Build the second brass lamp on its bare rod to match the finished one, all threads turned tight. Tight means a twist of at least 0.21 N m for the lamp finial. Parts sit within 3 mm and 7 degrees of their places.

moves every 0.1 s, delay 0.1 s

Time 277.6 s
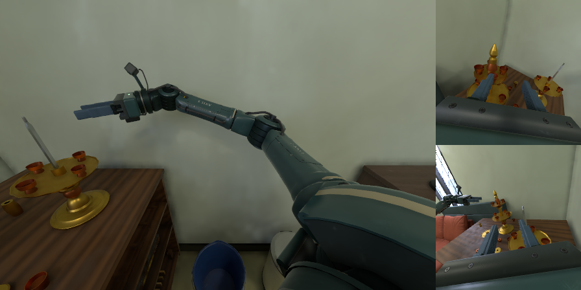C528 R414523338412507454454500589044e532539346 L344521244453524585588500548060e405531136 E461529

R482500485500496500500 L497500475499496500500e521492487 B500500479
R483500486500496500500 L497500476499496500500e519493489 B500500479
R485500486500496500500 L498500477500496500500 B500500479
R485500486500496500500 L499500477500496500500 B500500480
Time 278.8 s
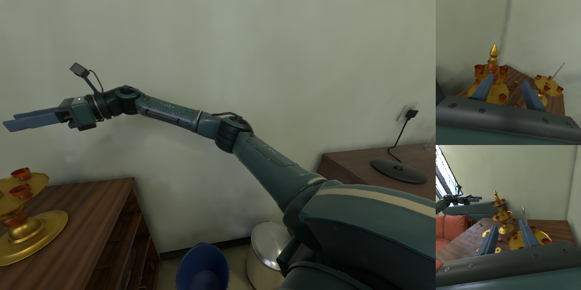C528 R395523320421507438438500579044e509538340 L343521215439525576578500562060e427529124 E461529

R490499488500497500500 L501500483500497500500 B500500485
R491499489500497500500 L501500484500497500500 B500500486
R490500488500497500500 L501500484500497500500 B500500486
R491500489500498500500 L501499484500497500500 B500500487
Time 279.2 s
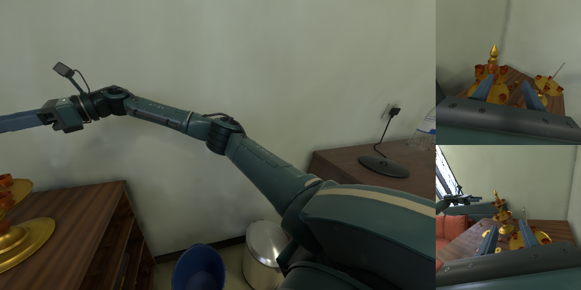C528 R391523315424507435435500576044e504538337 L343521208436525573575500566060e432530122 E461529

R492500490500498500500 L501499485500497500500 B500500487
R493500490500497500500 L502500486500497500500 B500500488
R493500491 L502501487 B500500489
R493500491500498500500 L502500488500498500500 B500500489
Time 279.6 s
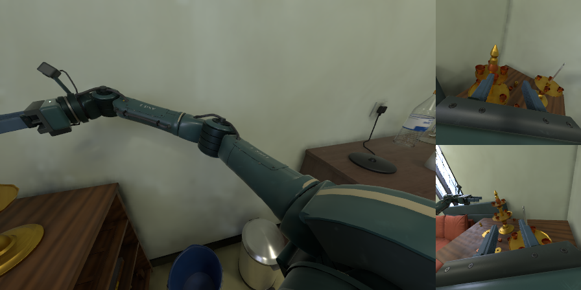C528 R387523311427507432432500573044e499538334 L344521202433525570572500569060e437531121 E461529

R494500492500498500500 L501499489500498500500 B500500490
R494500492500498500500 L501499490500498500500 B500500491
R494500493 L501500490500498500500 B500500491
R495500493500498500500 L502500491 B500500492
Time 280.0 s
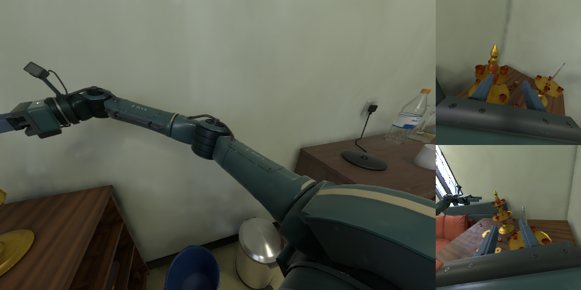C528 R384523307429507430430500571044e495537331 L345521197431524568570500571060e440533120 E461529

R496500494 L502500492499499500500 B500500493
R496500494 L501500492500498500500 B500500494
R497500495500499500500 L501500494 B500500494
R498500496 L501500495500499500500 B500500495
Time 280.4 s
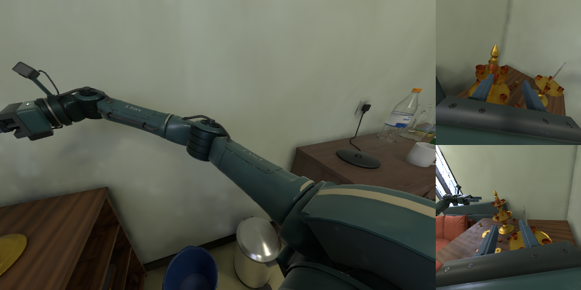C528 R383523305430507429429500570044e493537330 L345521194430524567569500573060e443533120 E461529

R498500496500499500500 L500500495 B500500496
R498500497 L501500495500499500500 B500500496
R498500498
R499500499 L500500499 B500500498
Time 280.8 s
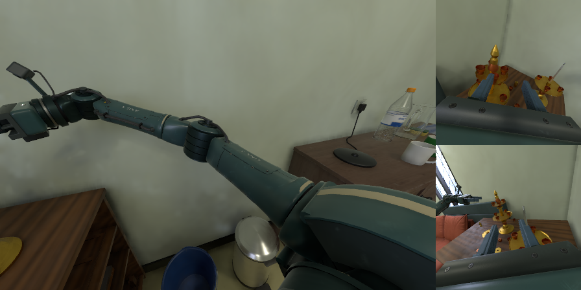C528 R382523303431507428428500569044e492537328 L346521192429525566568500573060e444534120 E461529

R499500499 L500500499
R499500499500499500500 L500500499
hold
hold
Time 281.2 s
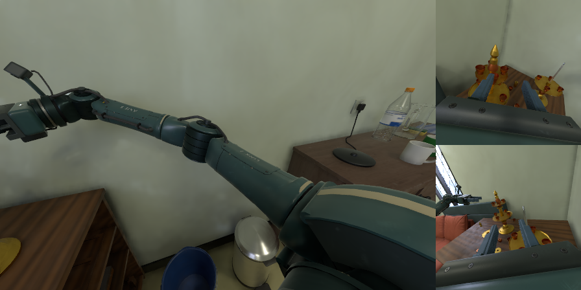C528 R381523303431507428427500569044e491537328 L346521191429525566568500573060e444534120 E461529

hold
R500500500 E502500
E514500
E537500
E568499
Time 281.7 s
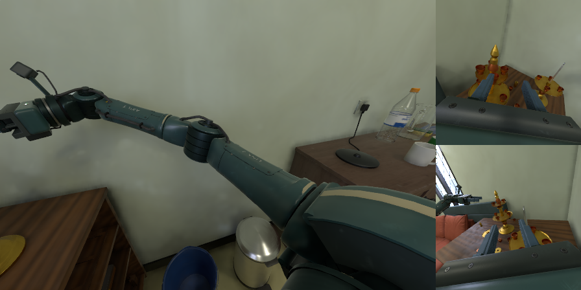C528 R384523306430507429429500571044e493537328 L345521196431525568570500572060e441534122 E463529

E600499
E626498
E647498
E659498
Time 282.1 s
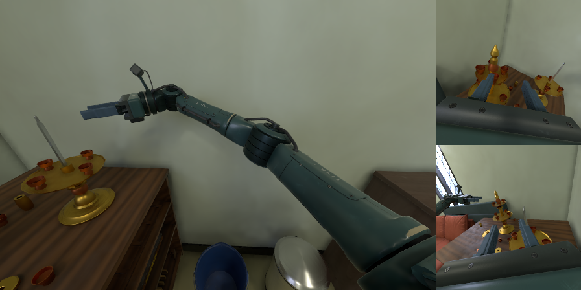C528 R425523347407507465464500593044e534537322 L345521262465525590593500537060e402534155 E487528

E662498
E657498
E642498
E618499
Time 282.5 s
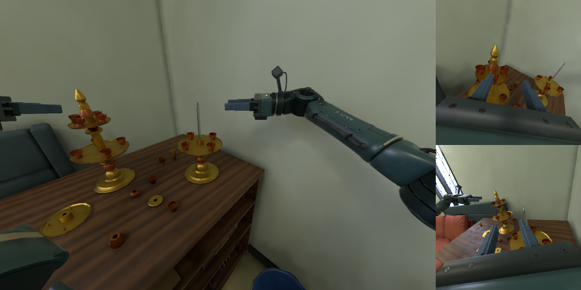C527 R517523367405507532532500595044e586537279 L401521353530525592595500469060e378534233 E526528

E589499
E555499
hold
hold
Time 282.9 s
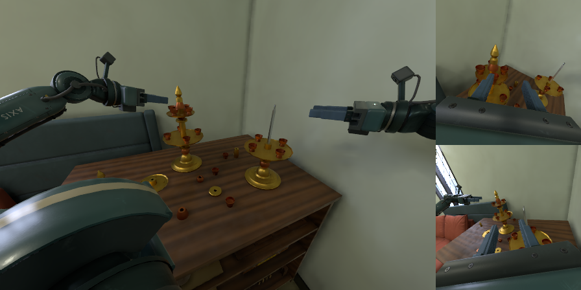C527 R566523351423507564564500577044e598537244 L453521380561525575578500437060e388534277 E547527

hold
hold
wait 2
L505503500499501500486
L511507501499502501500
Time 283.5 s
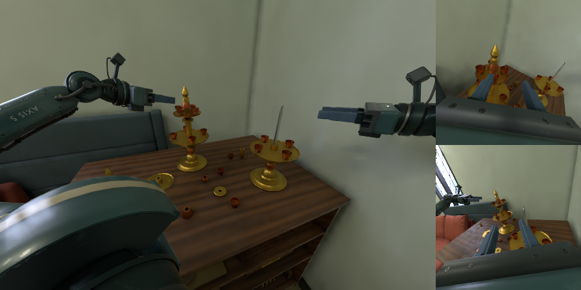C527 R569523350425507565566500575044e598537242 L457521381563525574576500435060e389534280 E549527

L521514501498503503500
L530519502496504504500
L539524502495506504500
L545528502494507505500
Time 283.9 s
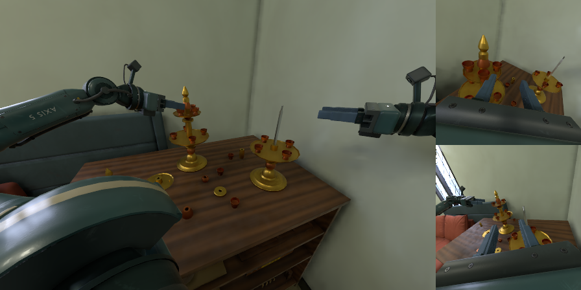C527 R569523350425507565566500575044e598537242 L467528382565531569573500431047e390531284 E549527

L547530502494507506500
L546529502495507506500
L545529504495507505500
L545530507495506505500e519493543
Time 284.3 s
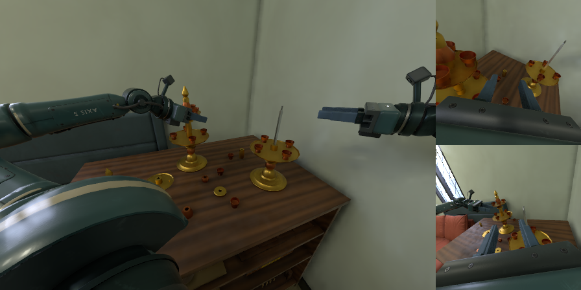C527 R569523350425507566566500575044e598537242 L486540383569541559565500424046e394523297 E549527

L543530511495503506500e523498546
L541530515495501506500
L538530520495499505500
L534530526495497505500
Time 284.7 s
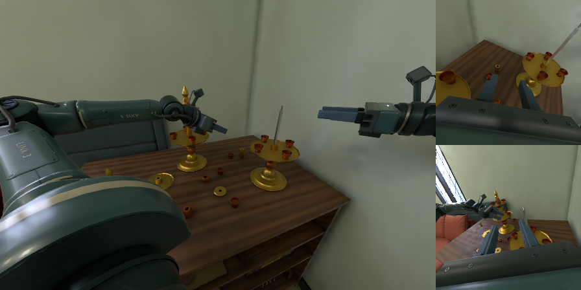C527 R569523350425507566566500575044e598537242 L505553388568552552561500421046e404522316 E549527

L531529531495494505500
L528529535496492505500
L525528538496490505500
L523527538496490505500e552556528
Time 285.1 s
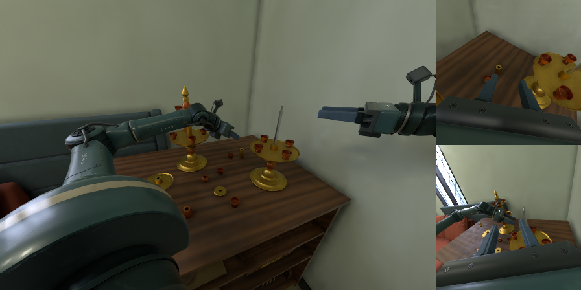C527 R569523350425507566566500575044e598537242 L518565402559560554568500426046e418542336 E549527

L523528537496490504500
L522530535496491504500
L519532529497493503500
L514530522499495502500
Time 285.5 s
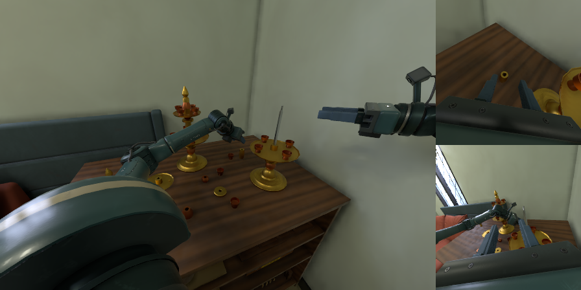C527 R569523350425507566566500575044e598537242 L527577417548567557577499436046e440562346 E549527

L509527515500497502500
L506521510
L504516505
L502509503500500500500
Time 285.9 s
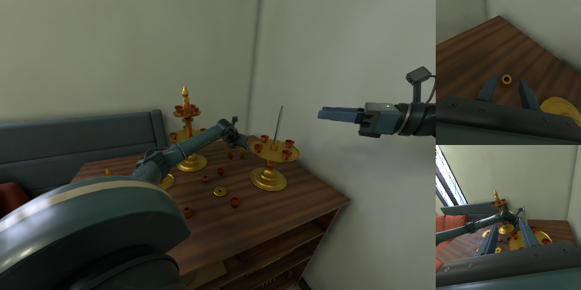C527 R569523350425507565566500575044e598537242 L531588423544568558579500439046e449567347 E549527

L500504501
hold
hold
hold
L502502504
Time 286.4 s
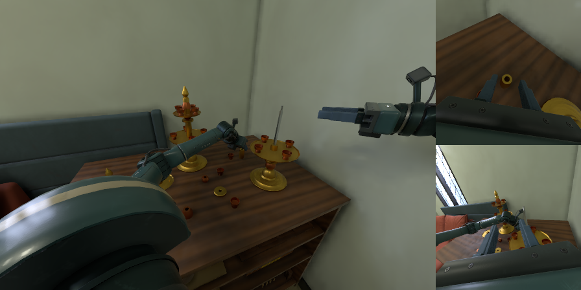C527 R569523350425507565566500575044e598537242 L532590424544568558579500439046e449568347 E549527

L504505508
L505512508
L504517507
L502520504
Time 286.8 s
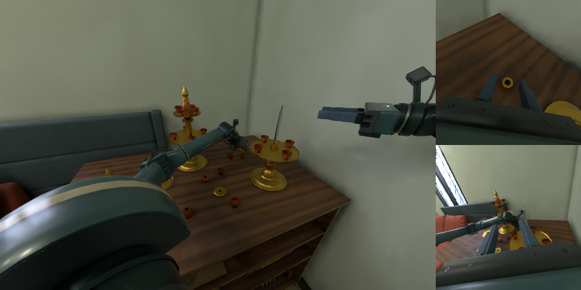C527 R569523350425507565566500575044e598537242 L533591426544568558579500439046e452569347 E549527

L501519501
L500515500
L499510500
hold
